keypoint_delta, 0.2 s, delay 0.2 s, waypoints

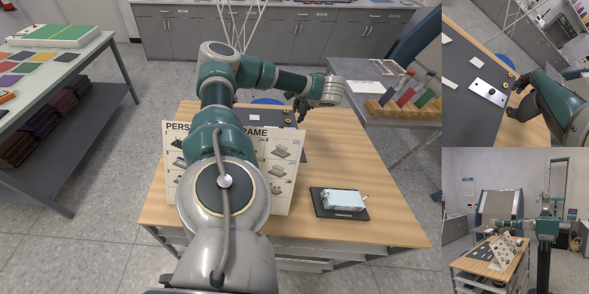R 306 486 568, 6 100 8, 9 -8 99, 40, tips 15 19 124, 23 74 125, 6 74 125, -10 41 66, -22 39 60. Base. Head -86 50. Camera 640, 0 77 64, 100 0 0

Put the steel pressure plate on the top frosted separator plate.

R494566554488496476489505486t500500500i500500500m500500500r500500500l501500500 B499501500 E501500
